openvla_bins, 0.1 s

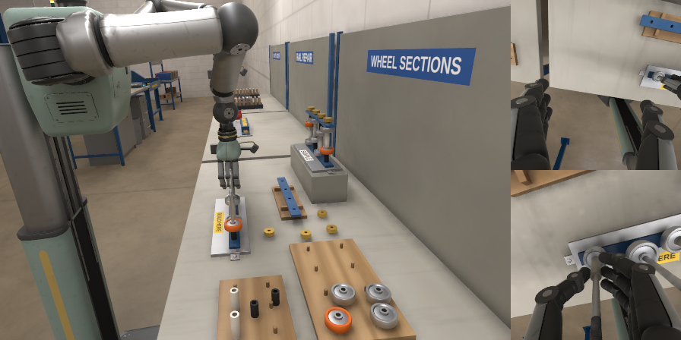R -77 41 1049, 6 94 34, -10 35 -93, 12, tips 0 -16 145, 23 13 146, 0 14 147, -23 13 147. L -117 -252 1233, 5 94 35, 18 34 -93, 126, tips 0 76 145, 23 -74 147, 0 -74 147, -23 -74 147. Base. Camera 488, -5 -94 -35

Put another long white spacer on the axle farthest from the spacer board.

128 128 128 128 128 128 23 128 126 128 128 128 128 128 128 128 128 128 128 128 128 128 128 128 128 255 128 128 128 128 128 128 128 128 128 128 128 128 128 128 128
